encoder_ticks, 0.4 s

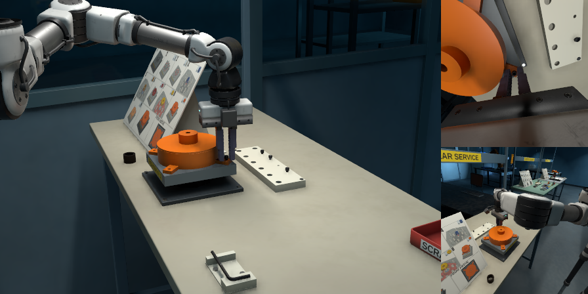R joints -64 102 98 112 -98 -78 -124, 697 77 84, 0 0 -100, 98 -20 0, 13. Torso joints 674. Base. Camera 263 -946 490, 36 87 -33, 92 -39 -3
1314,3211,3162,3318,928,1156,640,13,674,0,0,2048

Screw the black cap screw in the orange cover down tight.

1314,3210,3162,3318,928,1156,621,0,674,0,0,2048
